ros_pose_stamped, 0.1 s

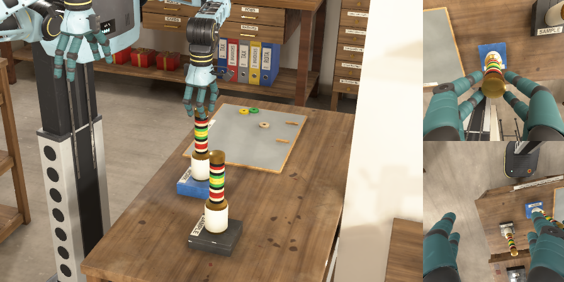R 343 -379 452, 0 0 -100, 0 100 0, 112, tips 19 -66 131, 19 66 131, -19 66 131, -19 -66 131. L 469 -79 252, 0 -1 -100, 9 -100 1, 32, tips 18 24 131, 19 -24 131, -19 -24 131, -19 24 131. Base. Camera 1265 -1345 953, -45 76 -47, 85 52 1
right_pose: {position: {x: 0.3434, y: -0.3790, z: 0.4519}, orientation: {x: 0.000, y: -1.000, z: 0.000, w: 0.001}}
right_gripper: {position: 0.1117}
right_thumb: {thumb_x: 0.0186, thumb_y: -0.0659, thumb_z: 0.1311}
right_index: {index_x: 0.0186, index_y: 0.0658, index_z: 0.1312}
right_middle: {middle_x: -0.0186, middle_y: 0.0658, middle_z: 0.1312}
right_ring: {ring_x: -0.0186, ring_y: -0.0657, ring_z: 0.1312}
left_pose: {position: {x: 0.4692, y: -0.0785, z: 0.2523}, orientation: {x: 0.999, y: 0.045, z: -0.003, w: 0.004}}
left_gripper: {position: 0.0321}
left_thumb: {thumb_x: 0.0184, thumb_y: 0.0240, thumb_z: 0.1313}
left_index: {index_x: 0.0186, index_y: -0.0243, index_z: 0.1311}
left_middle: {middle_x: -0.0186, middle_y: -0.0242, middle_z: 0.1314}
left_ring: {ring_x: -0.0186, ring_y: 0.0243, ring_z: 0.1311}
base: {forward: 0.0000, left: 0.0000, turn_left: 0.000}

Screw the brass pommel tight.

right_pose: {position: {x: 0.3433, y: -0.3789, z: 0.4520}, orientation: {x: 0.000, y: -1.000, z: 0.000, w: 0.001}}
right_thumb: {thumb_x: 0.0186, thumb_y: -0.0658, thumb_z: 0.1312}
right_index: {index_x: 0.0186, index_y: 0.0657, index_z: 0.1312}
right_middle: {middle_x: -0.0186, middle_y: 0.0657, middle_z: 0.1312}
left_pose: {position: {x: 0.4693, y: -0.0778, z: 0.2527}, orientation: {x: 0.999, y: 0.037, z: -0.003, w: 0.003}}
left_gripper: {position: 0.0213}
left_thumb: {thumb_x: 0.0183, thumb_y: 0.0180, thumb_z: 0.1313}
left_index: {index_x: 0.0186, index_y: -0.0193, index_z: 0.1311}
left_middle: {middle_x: -0.0186, middle_y: -0.0181, middle_z: 0.1314}
left_ring: {ring_x: -0.0186, ring_y: 0.0193, ring_z: 0.1312}
base: {forward: 0.0001, left: -0.0001, turn_left: 0.000}
